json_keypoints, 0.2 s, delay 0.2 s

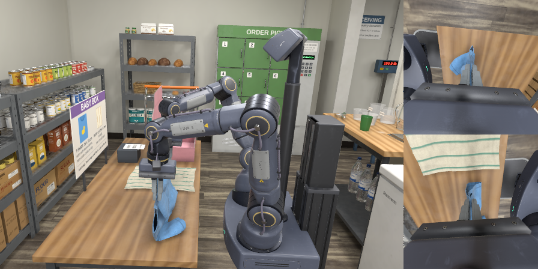R 422 -102 177, 3 0 -100, -100 -4 -3, 5. L 411 201 178, 3 0 -100, 100 4 3, 4. Base. Camera 246 1072 666, 3 -95 -30, -100 -4 4
{"right": {"points": [419.2, -101.5, 297.3, 434.9, -101.3, 177.7, 409.9, -102.3, 177.0]}, "left": {"points": [407.9, 201.5, 297.5, 423.2, 201.9, 177.8, 399.0, 201.0, 177.2]}, "base": [0.0, 0.0, 0.000]}

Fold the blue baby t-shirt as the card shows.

{"right": {"points": [454.0, -102.2, 267.9, 464.8, -101.8, 147.6, 438.6, -102.8, 148.1]}, "left": {"points": [443.5, 201.4, 267.8, 454.0, 201.8, 147.6, 427.7, 200.9, 148.2]}, "base": [0.2, 0.0, 0.000]}
